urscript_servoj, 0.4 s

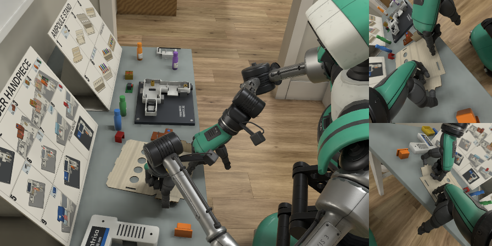R joints 75 16 -71 121 34 -94 55, 426 95 16, -6 -3 -100, 85 53 -6, 72, tips 15 -13 123, 14 104 124, 6 44 74, -10 40 66, -22 39 60. L joints 58 53 -33 112 78 -90 -31, 502 215 9, -7 25 -97, -29 92 26, 22, tips 15 -20 108, 17 -70 107, 6 -44 74, -10 -40 66, -21 -39 60. Torso joints 91. Base. Camera 346 774 723, 17 -76 -63, -96 -27 6
servoj([1.3059, 0.2869, -1.2359, 2.1091, 0.5972, -1.6391, 0.9541]) # right
rq_move(64) # right
set_thumb([0.015, -0.013, 0.123]) # right
set_index([0.014, 0.104, 0.124]) # right
set_middle([0.006, 0.044, 0.074]) # right
set_ring([-0.010, 0.040, 0.066]) # right
set_little([-0.022, 0.039, 0.060]) # right
servoj([1.0078, 0.9331, -0.5841, 1.9533, 1.3534, -1.5678, -0.5439]) # left
rq_move(196) # left
set_thumb([0.015, -0.020, 0.108]) # left
set_index([0.017, -0.070, 0.107]) # left
set_middle([0.006, -0.044, 0.074]) # left
set_ring([-0.010, -0.040, 0.066]) # left
set_little([-0.021, -0.039, 0.060]) # left
set_torso([0.091])
set_base([0.000, 0.000, 0.0000])

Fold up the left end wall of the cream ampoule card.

servoj([1.3049, 0.2775, -1.2358, 2.0776, 0.6322, -1.6401, 0.9325]) # right
rq_move(73) # right
set_thumb([0.015, -0.012, 0.122]) # right
set_index([0.020, 0.102, 0.125]) # right
servoj([1.0137, 0.8806, -0.5941, 1.9543, 1.3466, -1.5410, -0.5166]) # left
rq_move(234) # left
set_thumb([0.018, -0.029, 0.104]) # left
set_index([0.017, -0.069, 0.107]) # left
set_torso([0.090])
set_base([0.000, 0.000, -0.0005])
